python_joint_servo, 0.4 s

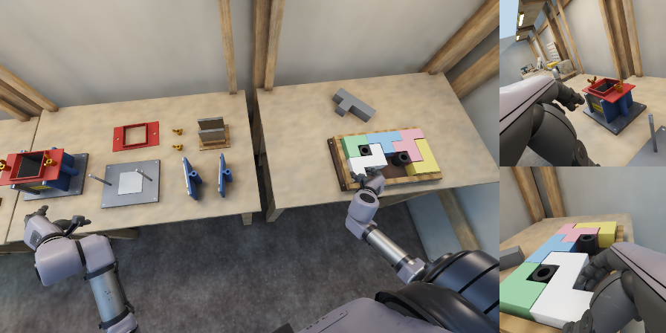R joints -36 26 94 -42 -57 167, 264 -552 77, 65 -25 -72, -34 -94 2, 53, tips 15 10 124, 23 78 126, 5 78 126, -12 42 57, -28 40 51. L joints 1 16 105 -19 -57 64, 536 424 233, 45 1 -89, -61 -72 -32, 96, tips 15 12 123, 26 -105 124, 5 -106 125, -16 -106 122, -40 -102 103. Torso joints 640. Base. Camera 210 -25 877, 32 -16 -93, -45 -89 0
right.servo_j([-0.625, 0.458, 1.637, -0.741, -0.996, 2.908])
right.gripper.move(0.053)
right.move_thumb(0.015, 0.010, 0.124)
right.move_index(0.023, 0.078, 0.126)
right.move_middle(0.005, 0.078, 0.126)
right.move_ring(-0.012, 0.042, 0.057)
right.move_little(-0.028, 0.040, 0.051)
left.servo_j([0.011, 0.286, 1.830, -0.330, -1.002, 1.115])
left.gripper.move(0.096)
left.move_thumb(0.015, 0.012, 0.123)
left.move_index(0.026, -0.105, 0.124)
left.move_middle(0.005, -0.106, 0.125)
left.move_ring(-0.016, -0.106, 0.122)
left.move_little(-0.040, -0.102, 0.103)
torso.move(0.640)
base.move(0.000, 0.000, 0.000)

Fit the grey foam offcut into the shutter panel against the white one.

right.servo_j([-0.713, 0.561, 1.839, -0.629, -1.130, 2.871])
right.gripper.move(0.073)
right.move_thumb(0.015, 0.002, 0.124)
right.move_index(0.024, 0.090, 0.125)
right.move_middle(0.005, 0.090, 0.126)
right.move_ring(-0.011, 0.040, 0.066)
right.move_little(-0.027, 0.038, 0.058)
